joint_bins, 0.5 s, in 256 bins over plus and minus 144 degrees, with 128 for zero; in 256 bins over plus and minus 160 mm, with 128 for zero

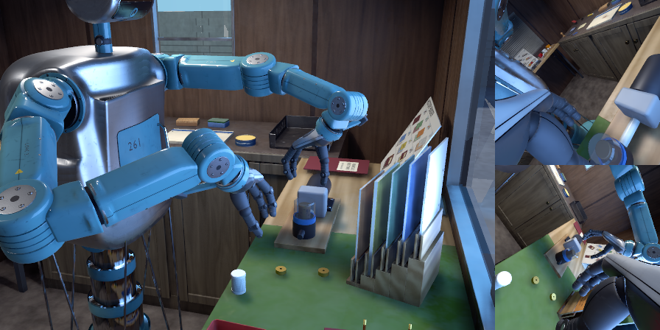R joints 56 56 -49 112 -86 58 128, 469 -171 197, 34 14 -93, 1 99 15, 50, tips 15 15 124, 21 79 125, 4 80 125. L joints 98 3 -110 40 118 -115 -162, 502 145 176, 0 0 -100, 95 -32 0, 72, tips 15 -3 125, 21 -91 125, 4 -91 125. Torso joints 360. Base. Camera 692 -979 602, -28 90 -33, 96 29 -2

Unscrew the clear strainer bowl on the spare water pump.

128 128 130 129 127 129 129 133 128 128 128 128 128 128 128 128 128 129 130 129 131 128 128 130 193 128 128 128 128 128 128 128 128 128 114 128 128 128
